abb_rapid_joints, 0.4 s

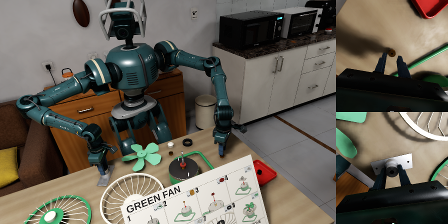R joints 52 85 -75 123 74 -72 -9, 320 -368 42, 1 0 -100, 76 -65 1, 31. L joints 89 14 -116 56 -75 69 64, 585 124 46, 0 0 -100, 42 -91 0, 29. Torso joints 414. Base. Camera 1110 -497 759, -72 46 -52, 58 81 -9
T_ROB_R: MoveAbsJ [51.6,85.0,-74.9,123.1,73.8,-72.4,-9.3], vmax, fine, tool0;
T_ROB_R: g_MoveTo 31.1;
T_ROB_L: MoveAbsJ [89.5,13.9,-115.7,55.6,-75.2,68.9,64.2], vmax, fine, tool0;
T_ROB_L: g_MoveTo 28.5;
Set_torso [414.5];
Set_base [0.0,0.0,0.0];

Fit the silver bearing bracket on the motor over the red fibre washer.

T_ROB_R: MoveAbsJ [53.7,85.1,-72.7,124.4,76.3,-76.1,-9.3], vmax, fine, tool0;
T_ROB_R: g_MoveTo 0.1;
Set_base [-0.1,0.1,0.0];
